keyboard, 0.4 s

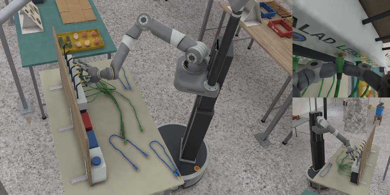R -334 1446 1508, -82 47 33, -22 -79 57, 7, tips 0 -19 156, 30 103 173, 0 12 159, -30 99 175. Base. Camera 2454, 7 73 68, 100 -9 0

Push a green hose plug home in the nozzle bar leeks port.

> a8 s4 x7 index 0 -1 1
